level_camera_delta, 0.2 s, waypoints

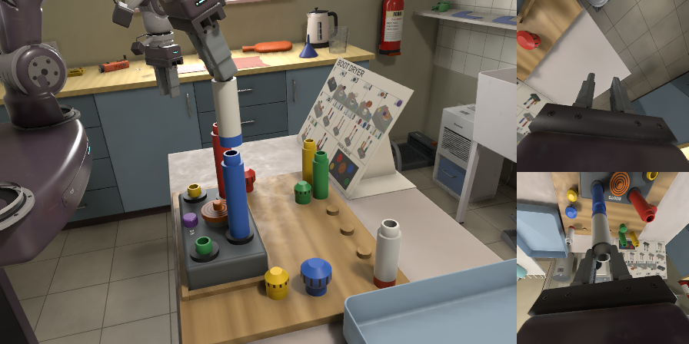R -67 134 619, 32 93 19, -52 0 86, 29. L -263 286 1060, 0 100 0, -79 -1 61, 30. Base. Camera 538, -3 46 89, 100 7 0

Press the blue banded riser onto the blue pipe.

R499518501500501499489 L499500500500500501500 B500500499
